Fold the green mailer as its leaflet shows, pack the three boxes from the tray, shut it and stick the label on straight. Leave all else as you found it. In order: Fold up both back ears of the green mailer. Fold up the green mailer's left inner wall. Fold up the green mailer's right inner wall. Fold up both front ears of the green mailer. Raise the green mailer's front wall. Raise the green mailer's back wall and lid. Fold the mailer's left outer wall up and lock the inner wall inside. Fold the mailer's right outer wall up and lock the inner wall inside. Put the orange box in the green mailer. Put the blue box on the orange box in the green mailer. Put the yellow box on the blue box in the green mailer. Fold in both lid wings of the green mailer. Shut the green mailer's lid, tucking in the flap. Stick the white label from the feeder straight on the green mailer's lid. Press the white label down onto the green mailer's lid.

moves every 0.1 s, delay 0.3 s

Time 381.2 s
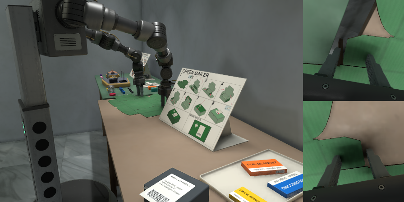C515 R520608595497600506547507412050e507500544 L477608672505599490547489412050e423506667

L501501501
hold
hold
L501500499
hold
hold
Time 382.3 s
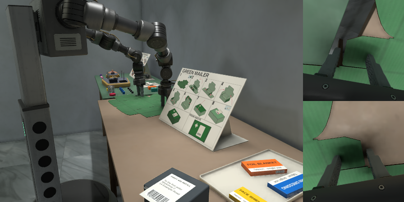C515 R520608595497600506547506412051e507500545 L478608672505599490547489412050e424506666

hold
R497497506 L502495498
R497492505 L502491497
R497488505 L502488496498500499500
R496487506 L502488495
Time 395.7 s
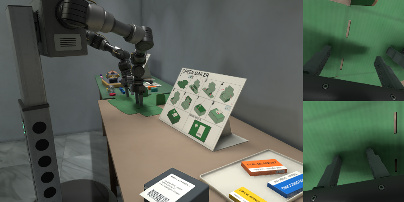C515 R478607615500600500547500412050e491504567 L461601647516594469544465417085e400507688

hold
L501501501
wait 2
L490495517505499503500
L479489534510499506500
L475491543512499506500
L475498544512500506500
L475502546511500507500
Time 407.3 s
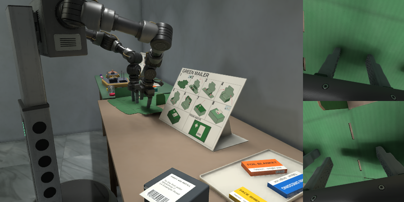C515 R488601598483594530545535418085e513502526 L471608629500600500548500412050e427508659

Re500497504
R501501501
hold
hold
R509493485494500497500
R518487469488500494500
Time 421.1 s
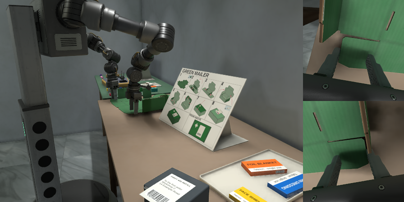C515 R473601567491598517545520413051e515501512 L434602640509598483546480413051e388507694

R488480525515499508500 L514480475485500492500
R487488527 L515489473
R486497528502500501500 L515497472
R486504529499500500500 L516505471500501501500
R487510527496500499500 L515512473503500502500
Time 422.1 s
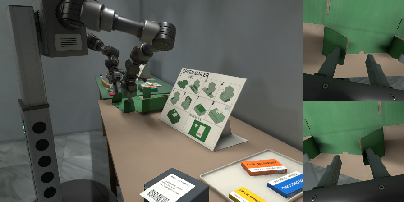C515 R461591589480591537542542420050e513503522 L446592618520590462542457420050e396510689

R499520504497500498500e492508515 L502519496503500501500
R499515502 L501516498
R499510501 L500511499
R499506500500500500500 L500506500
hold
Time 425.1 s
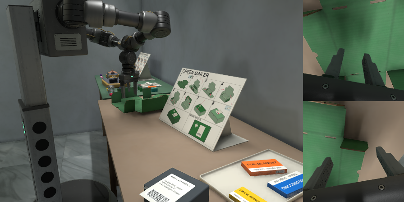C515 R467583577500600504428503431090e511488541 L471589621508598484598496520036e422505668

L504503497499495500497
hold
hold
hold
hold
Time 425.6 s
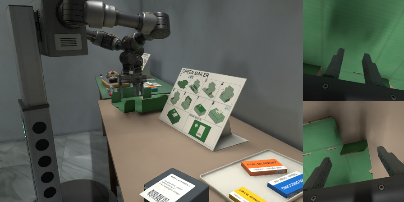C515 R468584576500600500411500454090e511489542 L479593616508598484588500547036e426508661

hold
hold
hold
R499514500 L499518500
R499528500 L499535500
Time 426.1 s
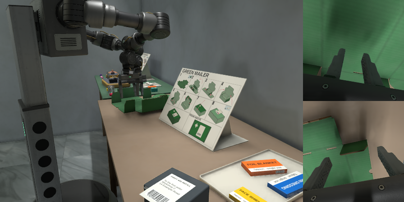C515 R467584576500600500411500454090e511489542 L479593616508598484589500546033e426508661

R499534501 L499536500
R499531501e495521500 L500525501
R499519500 L499518500
R500506501 L499513500
R505499503 L498511500
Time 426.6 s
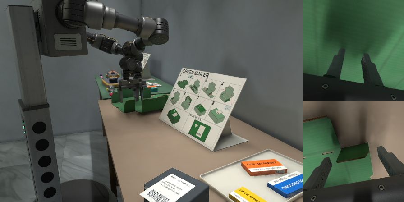C515 R467595576500600500411500454090e508499542 L478605617508598484589500546033e424515657

R511498505
R513494507
R511490506
R511487507
R515485509
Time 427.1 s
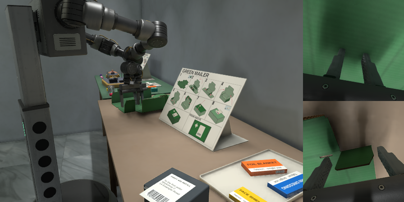C515 R469598577500600500411500454090e509498541 L479607617509598484589499546033e425516657

R520485511 L498511500500501501500
R523486512500501500500
R524490513
R525494514
R527498515
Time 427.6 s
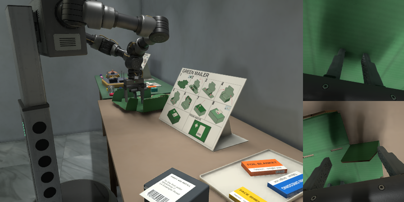C515 R476590581499600500411499454090e511492540 L479607617508598485589500546033e425516656

R528502515e500495502
R526507513e499498503 L497512499
R524510511
R519511509
R512510507 L497508499500500500504
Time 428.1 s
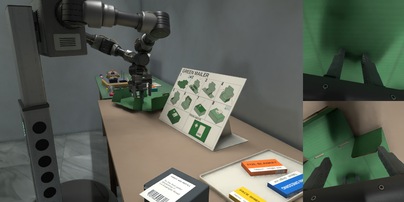C515 R487587588498600499411498454090e511488541 L479607617508598484589500546033e425516656

R506506504 L496490499
L494470498500500500507e500483515
L493456496
R500499499 L486456493500500500506
L477463488e500474516
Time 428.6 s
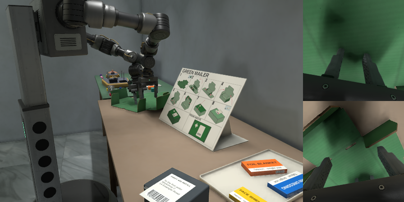C515 R494592591499600500411499454090e510491542 L478604617508599485589500546040e425513659

L471471485500500501504e502470514
L468481484e500479511
L470492485e500488506
L480511490e500498501
L491528495499500500487e498512497
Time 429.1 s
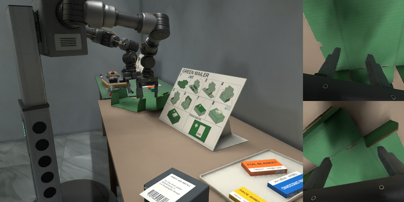C515 R494592591500600500411500454090e511490541 L467584611509599485589499546050e425500667

L498538499
L501538501500500500472
L501535501
L501530500500500500478
L500521500
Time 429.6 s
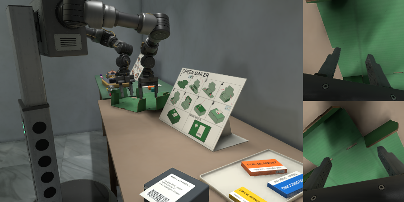C515 R494592591500600500411500454090e511490541 L460596607508598484589500546043e423507665

R499498500 L500510500500500500486
R500486501 L500504500
R503475502
R513479506 L500502500
R525489512 L500503500
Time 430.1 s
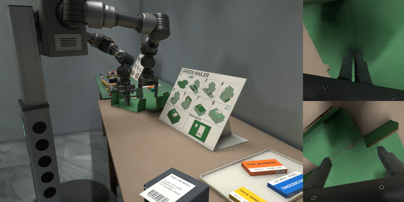C515 R494591591500600500411500454090e511489541 L461607608508599485589500546000e422513663

R533497516 L500504500
R538501519e494496514 L500505500
R539503519 L500506500
R536502518
R523501511
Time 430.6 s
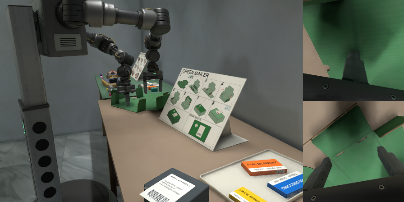C515 R506583596500600500411500454090e510484545 L461607608508599485589500546000e422513663

hold
hold
hold
hold
hold
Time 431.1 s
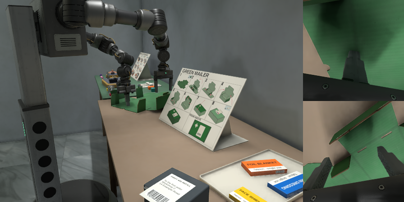C515 R517584602500600500411500454090e507485550 L461607608508599485589500546000e422513663

R501502501
R502502501
hold
hold
R501501500
hold
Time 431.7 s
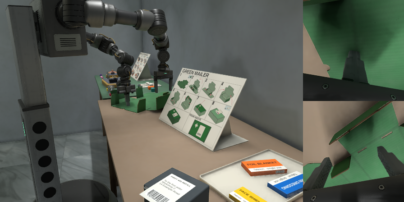C515 R518584602500600500411500454090e507485550 L461607608508599485589500546000e422513663

R496499495501493498493 L500499500500500500510
R489495488501481494500 L500488500500500500508
R483492482502472491487 L499477499500500500508e503483507
R479492479502469490500 L498470497
R478494479502470491493e508484483 L496468493500500500520
R479495480502470491500 L493467489
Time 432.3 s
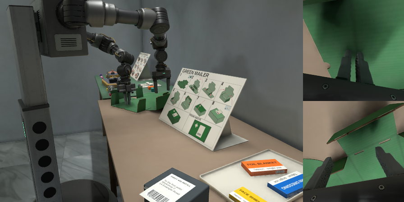C515 R514582598508600503425507434077e511481544 L461602608508599485589500546009e423510664

R480497481502469491493 L491465486500500500540
R479499481502469491500 L490463483500500500540
R479500481502470490493 L491471484500500500527
R478501481502470490500e506511481 L495487492
R478503482502469490494e505517477
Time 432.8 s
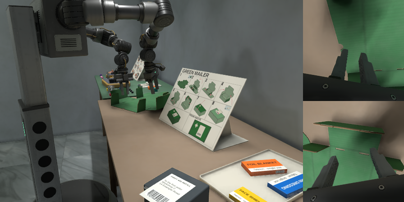C515 R502580587520597515476520405063e514476535 L457584601508598485589500546037e427500665

R479505483502470491500 L500501501
R478507482502470491493e505523469
R477507481502469490500e503532459
R477508481502469490493
R477509482502470491500
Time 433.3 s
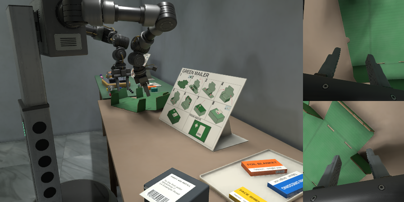C515 R491582578524591532534523409043e517483523 L456580600508598485589500546050e428498664

R481508485502476493500
R491504492501487496500
hold
hold
hold
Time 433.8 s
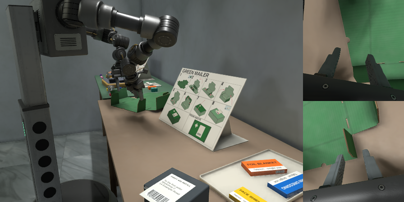C515 R481585569520587545573517434036e516498500 L456580599508599485589500546050e428498664

hold
hold
R500499499 L500500498
hold
hold
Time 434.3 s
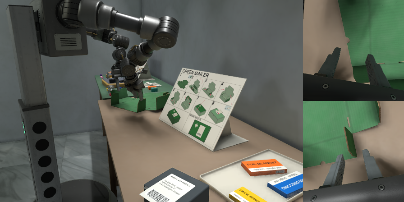C515 R481586569520587545573517434036e516498500 L456580599508599485589500546050e428498664

R499500500
hold
R500501500
R502508505501501499500
R504516510501501497494
R505520512501500497500
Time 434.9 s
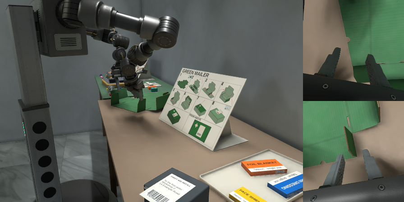C515 R481585569520587545573517434036e516498500 L456580599508599485589500546050e428498664

R505519512502500498494
R505517510
R504515508501500501496
R502509506501500501500
hold
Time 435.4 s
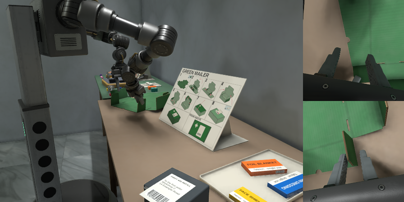C515 R484595575523585546573516434026e513508500 L456580599508599485589500546050e428498664

R500500500
R500500499500500500494
hold
R500500500500500500495
hold
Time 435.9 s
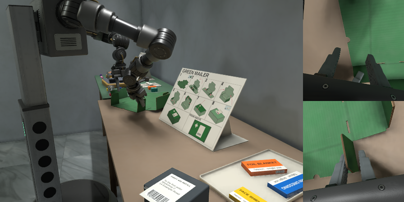C515 R484597576523585547573517434016e512509500 L456580599508598485589500546050e428498664

R500500500500500500497
hold
R500500500500500500497
hold
R499500500500501500500
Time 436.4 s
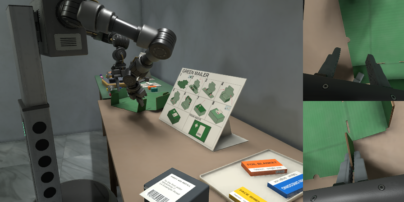C515 R484598576522585547573517434005e512509499 L456580599508598485589500546050e428498664

R492499496500505502500e500500507
R483499491499509505500e500501511
R478498490496511507504
R478497491494510507500 L499499500
R481497493492510509500
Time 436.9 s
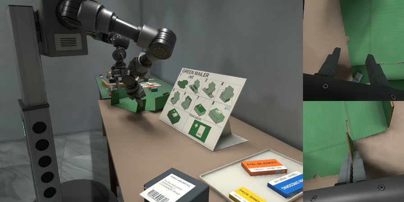C515 R481597574523586545567519429002e513510502 L456580599508599485589500546050e428498664

R484497494490510511500
R487497495488509512500
R489496496487507513500
R493497498487506515500
R496498499488504516500
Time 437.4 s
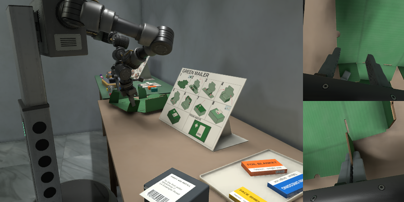C515 R471595571515595529549518415002e513505522 L456580599508598485589500546050e428498664

R499498501489503517500
R501499502488502518500
R504500503488501518500
R506501504489500517500
R507502504489499517500
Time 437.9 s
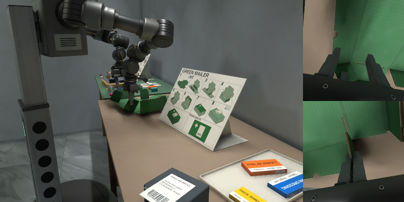C515 R470594571489599508539511409002e514498525 L456580599508599485589500546050e428498664

R508504504489498517500
R508505505489498516500
R508506505490498516500
R507507505490498516500
R507508504490498515500
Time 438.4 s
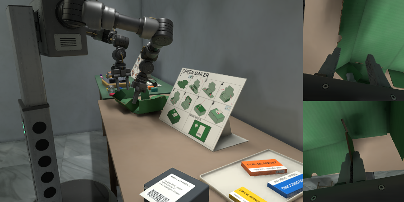C515 R473593573458590487539505408002e513497531 L455580599508599485589500546050e428498664

R506509503490498515500
R506509503491498514500e464515555
R504507504495499508500e472512539
R502504503
R501504499500499499500
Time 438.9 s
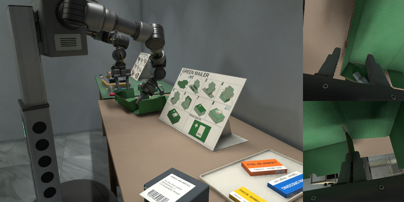C515 R477595575432568471541501409002e500503555 L456580599508599485589500546050e428498664

hold
hold
L497518500500501500500
L495536499500501500495
L497543499e493527496
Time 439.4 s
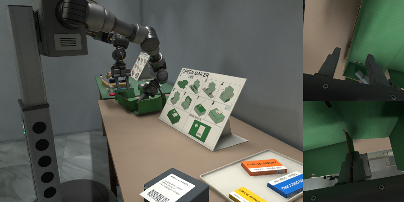C515 R478595576431566470541501409002e497504559 L455580599508599485589500546050e428498664

L500542500500500500495
L502538501
R500503499500500499514 L503533502500500500495
L503521502
R501503499501499498517 L504509502500500499495
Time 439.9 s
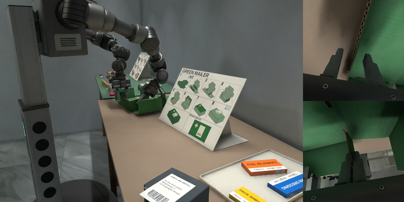C515 R478595576431566470541501409002e497504559 L454599599508599485589500545040e425508662

R502497499502499496500 L504504502
R504490501503500492505 L503504502500500501495
R507481503507500486500 L503503502
R510474505510500481506 L502502501499500501495
R512473507509504480500e525469461 L501502501
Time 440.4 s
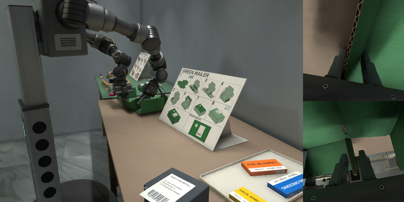C515 R478594576436571471541500409027e501502554 L457607600509599485589499545026e424514660

R513479508506509482508e516476472 L499504500500500500495
R515488510502517486500 L499505501
R518496511498523489508 L498507501499500501495
R520501511497526491500 L498507501499500502500
R521502511497527492508 L498507500499500502496
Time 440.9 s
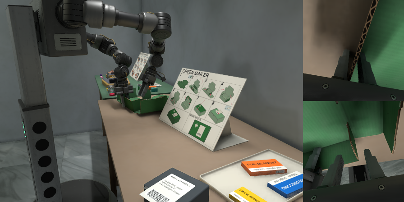C515 R485583580460591487529499404041e513489535 L458607600510598485589498545017e424515659

R521502511496528492500
R521502511496527492509 L497507500499500502497
R521501511497527492500
R521501510497527491508 L497507500499500502497
R521501510496527491500
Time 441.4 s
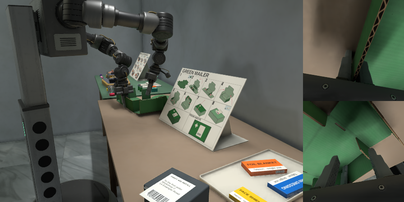C515 R496583586472596498478492403066e514490532 L458607600510598485589498545003e423515660

R521501510496527492508
R521501510496528492500 L497507500500500502505
R521501510497527491508e497499511
R522501510497527491500e496499513
R520501509497525492500e495501514
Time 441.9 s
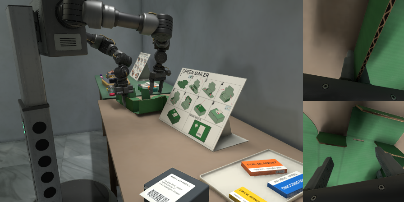C515 R507584591488599502432493427082e513492534 L458607600509598485589498545002e423515660

R512501505498516495500e497500510
hold
hold
hold
hold
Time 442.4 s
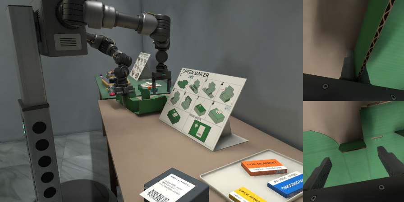C515 R515584594500600500411500455090e511491539 L458607600509598485589498545003e423515660

hold
R501501501
R501501502
hold
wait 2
R501516499
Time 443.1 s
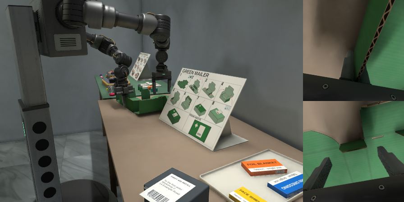C515 R515584595500600501411500455090e511491539 L458607600509598485589498545003e423515660

R501532499
R500535498499501500500
R499528497
R495515497
R492502496501500500497
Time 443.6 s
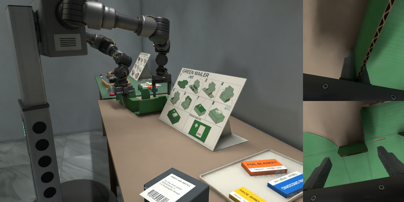C515 R515593594500600500411500455090e509498541 L458607600509598485589498545003e423515660

R491494496
R491489496
R489486495499500501495 L499507501
R485485493499500501490 L500507501500498501500
R481486491
